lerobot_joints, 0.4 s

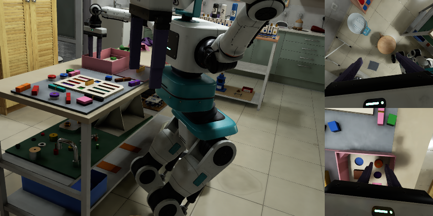R joints 77 101 -72 87 -88 95 -53, 301 -638 84, 0 0 -100, 64 -77 0, 45. L joints -13 132 22 75 129 -103 2, 405 472 324, 0 0 -100, 0 -100 0, 128. Torso joints 256. Base. Camera 629 1069 508, -39 -84 -38, -92 38 10
{"right_j1.pos": 76.7, "right_j2.pos": 100.7, "right_j3.pos": -72.1, "right_j4.pos": 86.9, "right_j5.pos": -87.9, "right_j6.pos": 94.8, "right_j7.pos": -53.2, "right_grip.pos": 35, "left_j1.pos": -13.1, "left_j2.pos": 131.5, "left_j3.pos": 21.8, "left_j4.pos": 74.8, "left_j5.pos": 128.5, "left_j6.pos": -103.2, "left_j7.pos": 2.4, "left_grip.pos": 100, "t1.pos": 256.0, "forward.pos": 0.0, "left.pos": 0.0, "turn_left.pos": 0.0}

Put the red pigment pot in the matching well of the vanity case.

{"right_j1.pos": 78.3, "right_j2.pos": 93.3, "right_j3.pos": -64.9, "right_j4.pos": 86.5, "right_j5.pos": -90.3, "right_j6.pos": 103.4, "right_j7.pos": -46.6, "right_grip.pos": 39, "left_j1.pos": -13.1, "left_j2.pos": 131.6, "left_j3.pos": 21.9, "left_j4.pos": 74.7, "left_j5.pos": 128.6, "left_j6.pos": -103.3, "left_j7.pos": 2.4, "left_grip.pos": 100, "t1.pos": 255.9, "forward.pos": -0.3, "left.pos": 0.1, "turn_left.pos": 0.0}
